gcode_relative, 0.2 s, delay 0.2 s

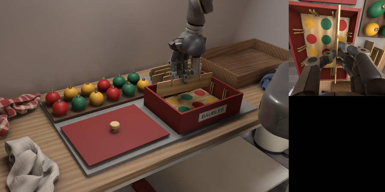R 486 -189 129, 8 4 -100, 90 -43 6, 0, tips 0 -12 175, 30 9 178, 0 10 177, -30 10 177. Base. Camera 92 783 628, 44 -75 -49, -86 -52 3

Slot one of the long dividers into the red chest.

G91 G1 X1.0 Y0.6 Z2.5 A-1.5 B0.5 C0.0 S0.0
